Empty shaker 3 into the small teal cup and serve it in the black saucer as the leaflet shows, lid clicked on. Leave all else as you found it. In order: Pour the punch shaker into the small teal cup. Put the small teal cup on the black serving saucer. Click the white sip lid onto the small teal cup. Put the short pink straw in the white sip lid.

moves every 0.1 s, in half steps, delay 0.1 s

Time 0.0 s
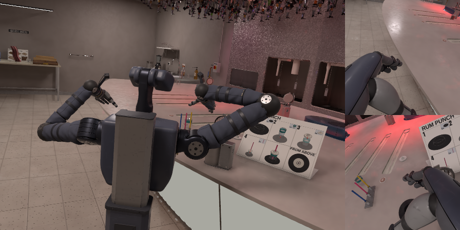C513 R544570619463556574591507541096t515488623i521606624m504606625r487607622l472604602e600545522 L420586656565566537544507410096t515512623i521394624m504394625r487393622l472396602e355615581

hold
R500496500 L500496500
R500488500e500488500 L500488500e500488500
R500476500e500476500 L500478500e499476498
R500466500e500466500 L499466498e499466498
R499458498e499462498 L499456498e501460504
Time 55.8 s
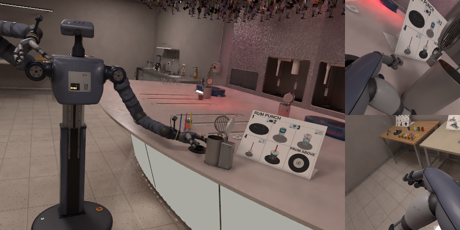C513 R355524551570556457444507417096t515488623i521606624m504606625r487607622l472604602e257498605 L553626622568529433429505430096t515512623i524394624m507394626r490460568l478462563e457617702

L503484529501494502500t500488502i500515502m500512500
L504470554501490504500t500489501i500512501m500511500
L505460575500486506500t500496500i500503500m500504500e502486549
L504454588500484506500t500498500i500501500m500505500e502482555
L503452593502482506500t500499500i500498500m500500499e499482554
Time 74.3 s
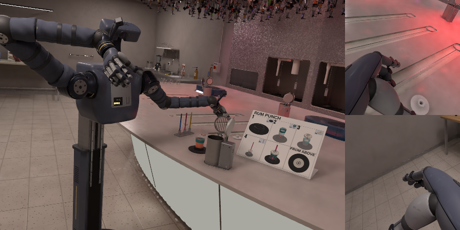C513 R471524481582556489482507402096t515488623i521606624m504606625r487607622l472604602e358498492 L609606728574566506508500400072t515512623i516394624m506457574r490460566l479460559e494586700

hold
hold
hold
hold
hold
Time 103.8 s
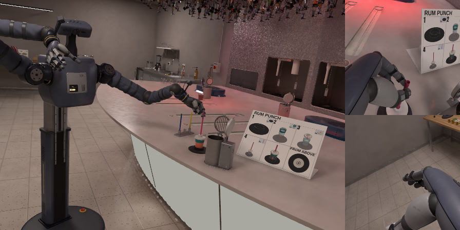C513 R397524541582556488482507402096t515488623i521606624m504606625r487607622l472604602e285499551 L554590650549571449429498429000t515462624i516444625m506456566r490459559l479460554e466585717

L498538501
L498550501
L500554500
L500556500
L500552500e491512505
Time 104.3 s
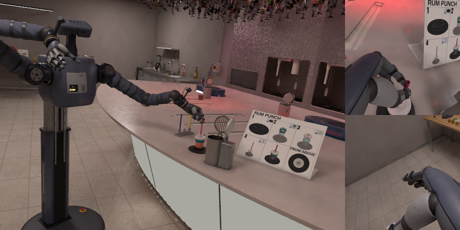C513 R397524541582556488482507402096t515488623i521606624m504606625r487607622l472604602e285499551 L553601650549571449429497429000t515462624i516444625m506456566r490459559l479460554e464588718

L500540500
L500528500
L500514500
L500504500
hold
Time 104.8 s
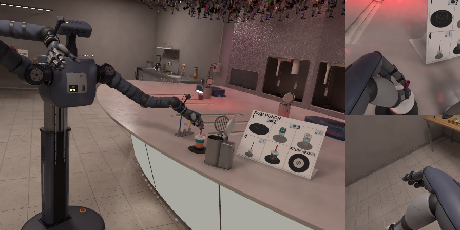C513 R397524541582556488482507402096t515488623i521606624m504606625r487607622l472604602e285499551 L554609650549571449429498429000t515462624i516444625m506456566r490459559l479460554e462591719

hold
hold
hold
L500502500
hold
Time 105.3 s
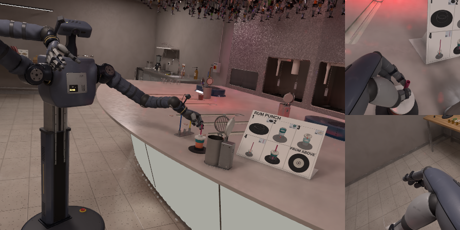C513 R397524541582556488482507402096t515488623i521606624m504606625r487607622l472604602e285499551 L553609650549571449429498429000t515462624i516444625m506456566r490459559l479460554e462591719

hold
Lt500497499i500503499
Lt499500500i500500501
Lt500502500i500498500
Lt500503500i500497500
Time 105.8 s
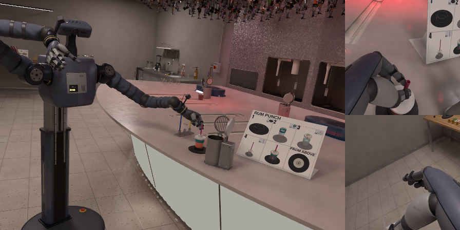C513 R397524541582556488482507402096t515488623i521606624m504606625r487607622l472604602e285499551 L553610650549571449429498429000t515463624i516442626m506456566r490459559l479460554e462591719

Lt500504500i499496499
Lt500507500i499493500m500500502r500500502l500500501
Lr500501504l500501502
Lm500500502r500501504l500502503
Lm500500502r500500504
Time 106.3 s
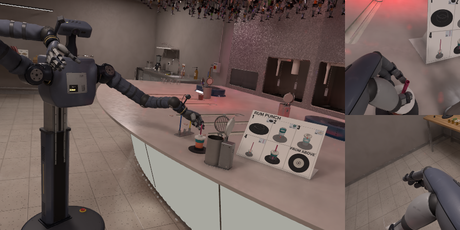C513 R397524541582556488482507402096t515488623i521606624m504606625r487607622l472604602e285499551 L553610650549571449429498429010t515470624i515436626m506456568r491460562l479461556e462591719

Lm500500502r500500502l500500502
L495494504m500500502r500500502
L487484511m500500502l501500501
L480472521m500500502l501500502
L475460529m500500502
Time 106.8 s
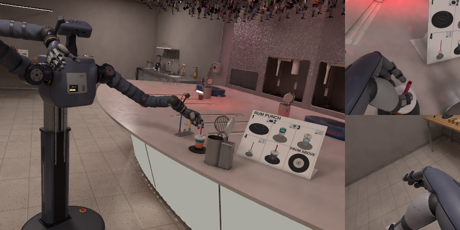C513 R397524541582556488482507402096t515488623i521606624m504606625r487607622l472604602e285499551 L552608652549571449429498429011t515471624i515435626m507456571r491460565l479461558e462590720

L472452532m500500502
L470448533m500500502
L470444533e498460544
L471440530
L474446527
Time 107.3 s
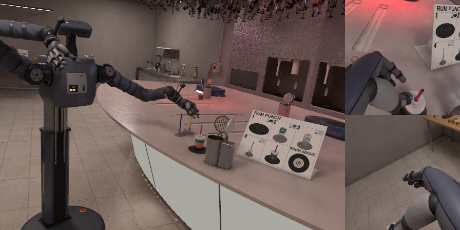C513 R397524541582556489482507402096t515488623i521606624m504606625r487607622l472604602e285499551 L544594660549571449430498429011t515471624i515435626m507456574r491460566l479461560e460583731

L479456523
L487472516
L494488507
hold
hold
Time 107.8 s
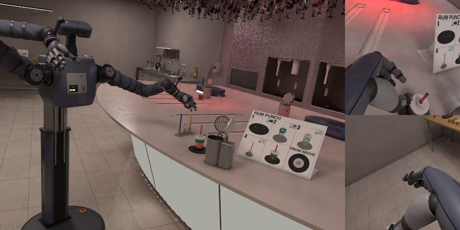C513 R397524541582556488482507402096t515488623i521606624m504606625r487607622l472604602e285499551 L540586665549571449429498429011t515471624i515435626m507456574r491460566l479461560e459577737

hold
hold
hold
hold
hold
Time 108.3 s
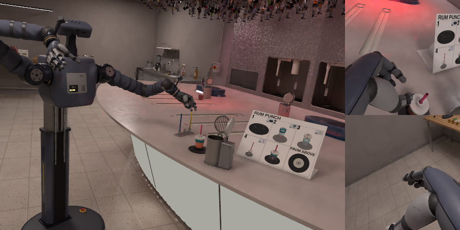C513 R397524541582556488482507402096t515488623i521606624m504606625r487607622l472604602e285499551 L540586665549571449429498429011t515471624i515435626m507456574r491460566l479461560e459577737

hold
hold
hold
hold
hold
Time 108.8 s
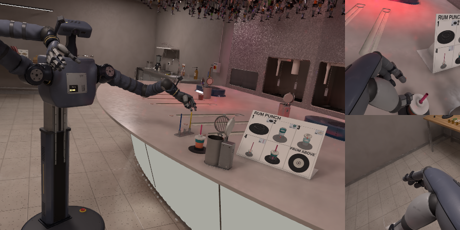C513 R397524541582556488482507402096t515488623i521606624m504606625r487607622l472604602e285499551 L540586664549571449429498429011t515471624i515435626m507456574r491460566l479461560e459577737

hold
hold
hold
hold
hold
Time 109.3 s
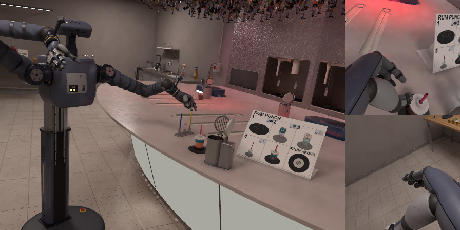C513 R397524541582556488482507402096t515488623i521606624m504606625r487607622l472604602e285499551 L540586664549571449429498429011t515471624i515435626m507456574r491460566l479461560e459577737

done
